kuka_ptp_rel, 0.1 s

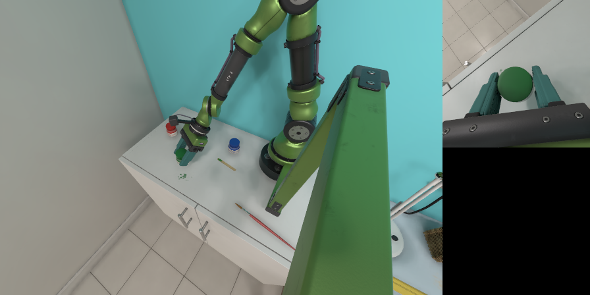R joints -8 15 13 138 95 23 39, 320 213 73, 31 53 -79, 87 -50 0, 48. Camera 19 434 542, 33 -55 -77, -86 -51 0

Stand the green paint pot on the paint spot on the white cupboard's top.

PTP_REL {A1 -3.31, A2 2.74, A3 -1.34, A4 -1.41, A5 7.58, A6 -0.43, A7 -5.73}
GRIP(38.6)
